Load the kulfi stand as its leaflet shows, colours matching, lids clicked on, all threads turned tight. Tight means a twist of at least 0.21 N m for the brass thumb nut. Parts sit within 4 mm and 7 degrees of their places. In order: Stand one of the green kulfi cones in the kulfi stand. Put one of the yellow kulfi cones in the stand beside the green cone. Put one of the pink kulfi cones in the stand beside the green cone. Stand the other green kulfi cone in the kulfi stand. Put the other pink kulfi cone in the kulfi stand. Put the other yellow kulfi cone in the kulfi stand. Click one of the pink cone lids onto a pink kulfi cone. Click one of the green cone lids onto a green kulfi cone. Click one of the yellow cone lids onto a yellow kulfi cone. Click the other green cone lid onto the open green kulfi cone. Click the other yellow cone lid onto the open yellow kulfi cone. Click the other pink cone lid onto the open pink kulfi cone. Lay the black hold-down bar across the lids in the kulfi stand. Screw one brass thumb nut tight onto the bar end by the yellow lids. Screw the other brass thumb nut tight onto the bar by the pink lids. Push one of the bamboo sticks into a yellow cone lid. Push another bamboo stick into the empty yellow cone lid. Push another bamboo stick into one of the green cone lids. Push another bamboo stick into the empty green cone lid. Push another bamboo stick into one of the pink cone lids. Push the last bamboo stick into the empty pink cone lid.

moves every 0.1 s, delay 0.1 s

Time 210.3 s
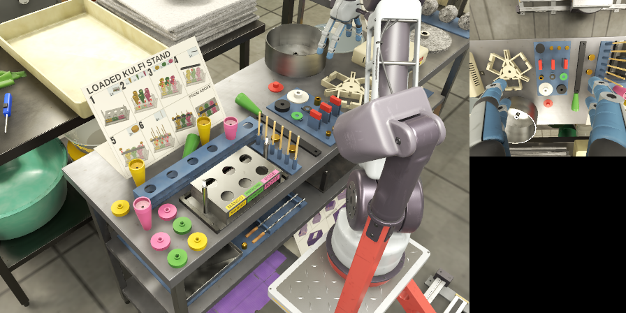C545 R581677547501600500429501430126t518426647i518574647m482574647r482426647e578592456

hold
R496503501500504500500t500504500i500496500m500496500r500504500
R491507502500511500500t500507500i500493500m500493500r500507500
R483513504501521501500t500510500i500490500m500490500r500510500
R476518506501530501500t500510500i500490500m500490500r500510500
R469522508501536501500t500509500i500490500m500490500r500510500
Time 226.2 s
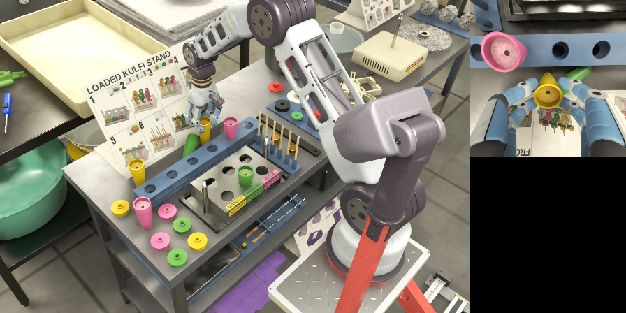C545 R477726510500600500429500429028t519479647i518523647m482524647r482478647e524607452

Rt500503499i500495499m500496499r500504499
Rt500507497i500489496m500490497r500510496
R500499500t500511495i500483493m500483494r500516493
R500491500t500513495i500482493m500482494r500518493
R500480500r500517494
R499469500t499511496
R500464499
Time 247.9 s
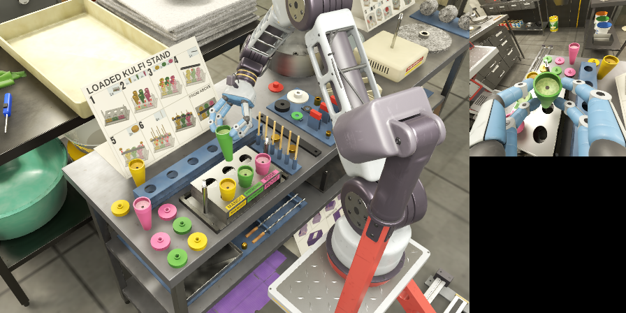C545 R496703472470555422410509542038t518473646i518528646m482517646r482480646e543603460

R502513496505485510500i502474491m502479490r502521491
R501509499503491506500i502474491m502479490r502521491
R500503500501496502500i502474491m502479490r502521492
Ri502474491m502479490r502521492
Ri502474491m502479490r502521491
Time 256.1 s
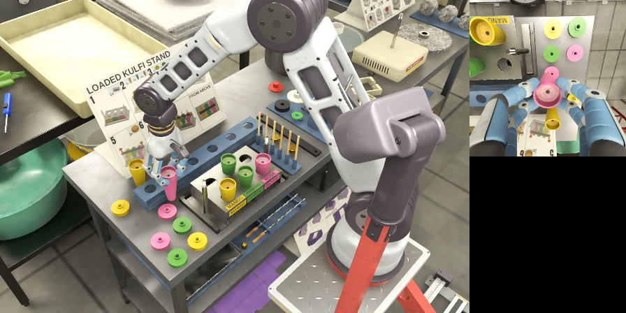C545 R463707443500600500429500429024t519480646i518521646m482520646r482479646e526582412

R542476531
R542476531
R542476531
R542476531
R542477531
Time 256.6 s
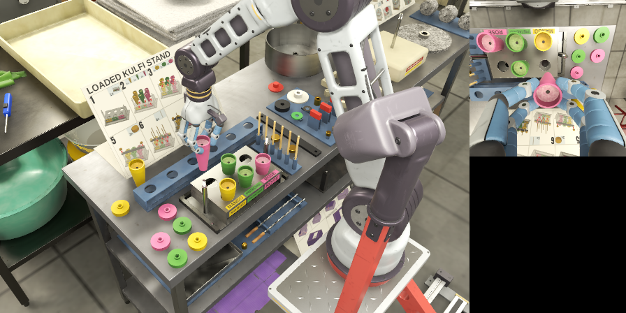C545 R484695460500600500429500429024t519480646i518521646m482520646r482479646e543575414

R542480531
R543485532
R540497530
R535513527
R526529519
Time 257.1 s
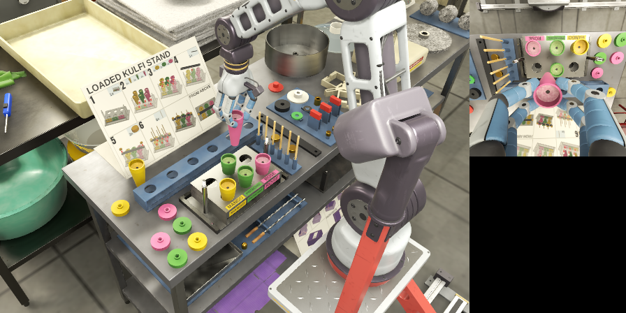C545 R505691476500600499429500429024t519480646i518521646m482520646r482479646e553574417

R516539512
R507535505
R503524502
R501512500
R500504500
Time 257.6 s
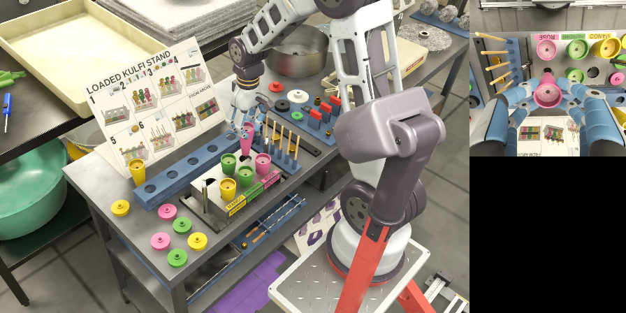C545 R510706479500600499429500429024t519480646i518521646m482520646r482479646e549577425

hold
hold
R500506500
R500513500
R501521500
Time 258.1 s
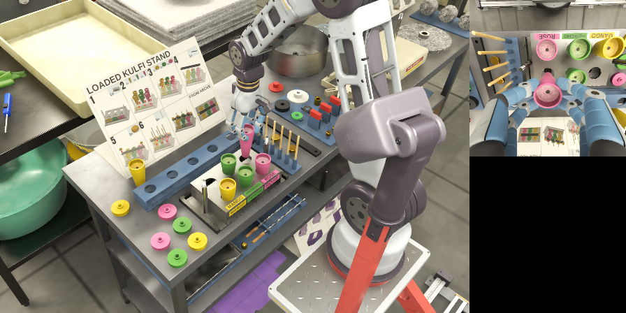C545 R510708479500600500429500429024t519480646i518521646m482520646r482479646e548578425

R501524499
R500527499
R500525500
R500521500
R500515500t500508497i500487495m500488496r500512496
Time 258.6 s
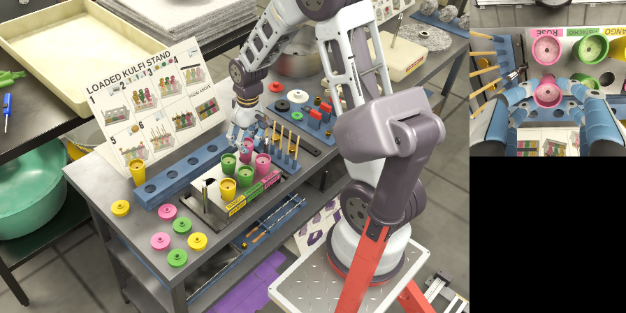C545 R510721479500600500429500429024t519480646i518521646m482520646r482479646e543583434

R500510500t500503499i500495499m500496499r500504499
R500505500t500499500i500501500m500501500r500499500
R500502500
Rt500499500m500501500
Ri500501500r500499500
Rt500497500i500503500m500503500r500497500
Rt499492500i500508500m500507500r500493500
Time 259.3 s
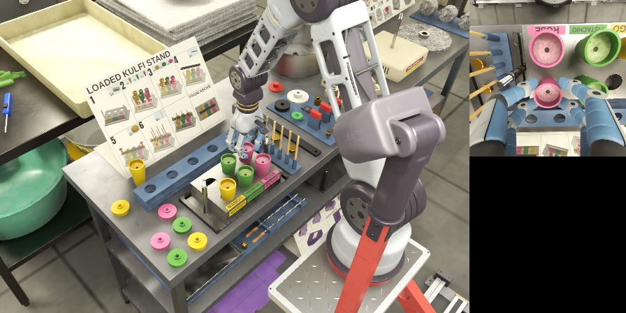C545 R510724479500600500429500429029t519478646i518523647m482523646r482477646e542585435

Rt499491500i500508500m500508500r500492500
Rt500495500i500505500m500505500r500496500
R500496500t500499500i500501500
R500487500
R498480499
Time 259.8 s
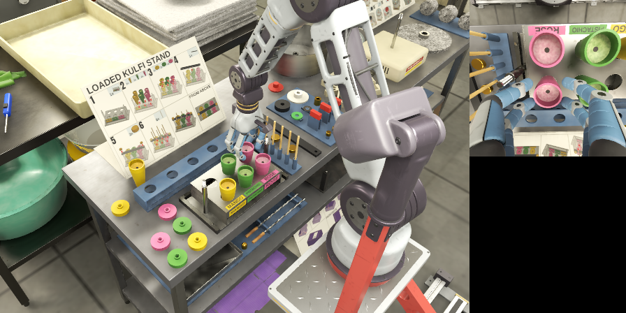C545 R510723479500600500429500429044t518470646i518530647m482530647r482470647e542584434

R494479499
R484484497t500499500i500501500m500501500r500499500
R470491495
R457497491
R448499490
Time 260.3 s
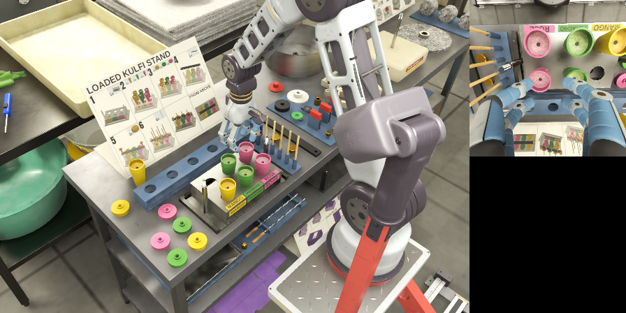C545 R501715477500600500429500429045t518469646i518531647m482530647r482470647e539582429

R445499489
R443499489
R443499489
R443499489
R444499489
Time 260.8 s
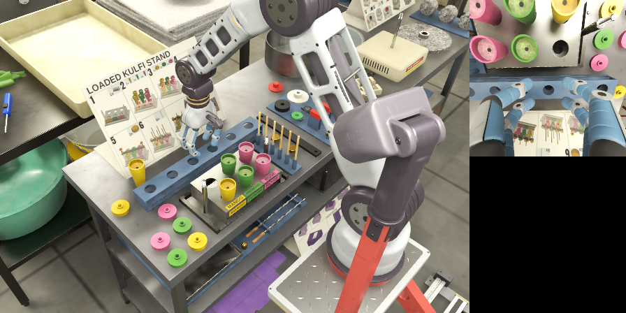C545 R472714471501600500429501429045t518469646i518531647m482531647r482469647e524589428

R443499489
R444499489
R444499489
R449500490
R457501491
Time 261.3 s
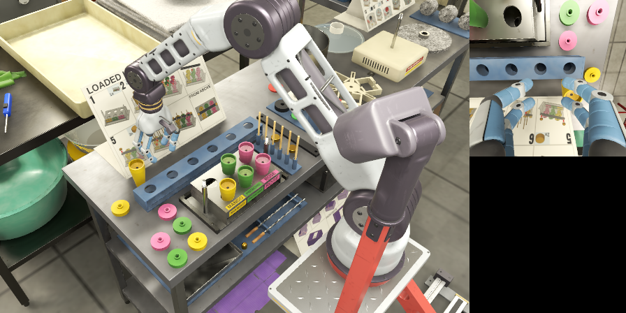C545 R443714465501600500429501429045t518469646i518531647m482531647r482469647e509600426

R470504494
R484510497
R495512500
R499507500
hold
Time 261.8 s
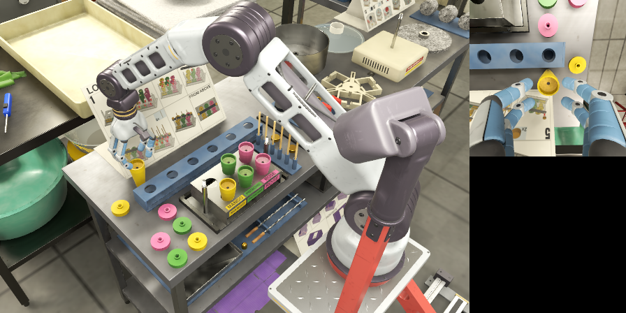C545 R432717463501600500429500429045t518469646i518531647m482531647r482469647e503606426

hold
R500507500
R499515500
R500519500
R500517500t500501500i500498500m500498500r500502500
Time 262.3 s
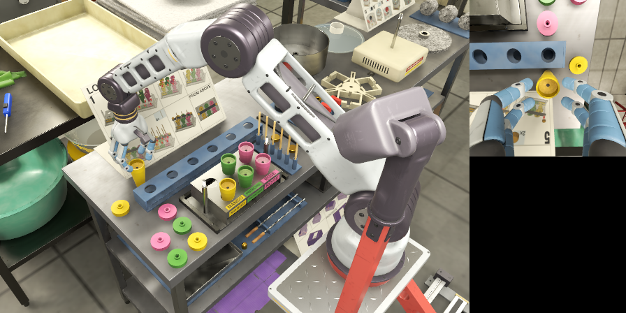C545 R432720463500600500429500429045t518469646i518531647m482531647r482469647e502607426

R500512500t500504500i500495500m500495500r500505500
R500507500i500495500
Rt500504500i500494500m500495500r500505500
R500501500t500504500i500494500m500495500r500505500
Rt500504500i500494500m500495500r500505500
